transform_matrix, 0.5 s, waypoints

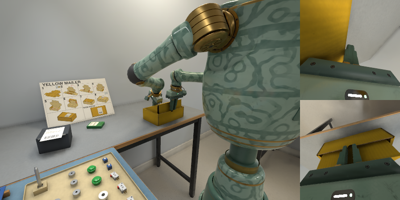R 417 57 95, 15 2 -99, -14 99 0, 15. L 588 98 73, 51 -18 -84, 86 10 50, 0. Base. Camera -273 592 374, 85 -46 -25, -47 -88 -1
right matrix: -0.979 -0.136 0.154 0.417 -0.135 0.991 0.020 0.057 -0.156 -0.002 -0.988 0.095; gripper: 0.015
left matrix: 0.005 0.860 0.510 0.588 0.978 0.102 -0.182 0.098 -0.209 0.499 -0.841 0.073; gripper: 0.000
base: 0.000 0.000 0.000

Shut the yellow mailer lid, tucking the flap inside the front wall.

right matrix: -0.980 -0.128 0.154 0.402 -0.127 0.992 0.014 0.051 -0.154 -0.006 -0.988 0.103
left matrix: 0.010 0.843 0.538 0.588 0.978 0.105 -0.182 0.099 -0.210 0.528 -0.823 0.072
